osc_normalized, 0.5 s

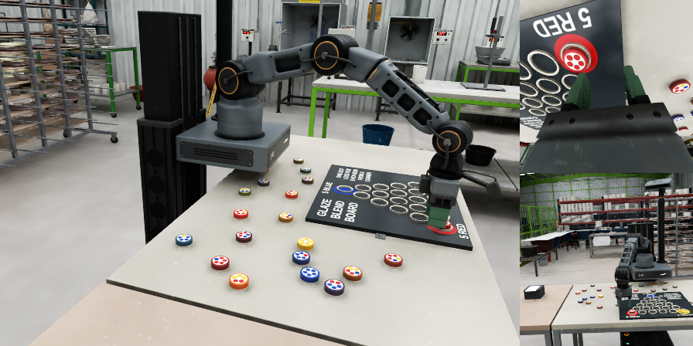R 625 -209 59, 0 0 -100, -2 -100 0, 52. Base. Camera 462 -1137 464, -26 90 -35, 96 29 4

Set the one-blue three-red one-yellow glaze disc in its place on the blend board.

[-0.360, -0.601, -0.009, 0.000, 0.000, 0.000, -0.11, 0.000, 0.000, 0.000]
